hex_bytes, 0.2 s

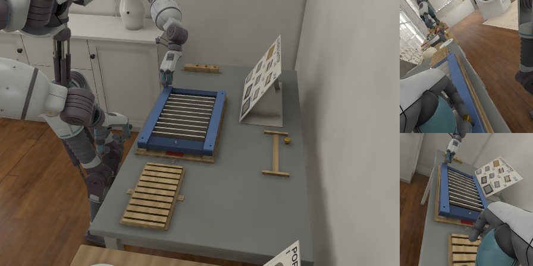R -271 745 934, 0 100 0, 61 0 79, 29, tips 24 24 134, 24 93 136, 9 55 93. L -151 867 1567, -1 100 -7, 18 7 98, 1, tips 24 -42 132, 27 -71 135, 9 -56 78. Base. Camera 1736, 0 59 81, 100 0 0

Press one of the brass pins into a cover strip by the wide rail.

800800800800800800C07800800800800800800800800800800806837800800800FFF800800800800800800800800800800800800
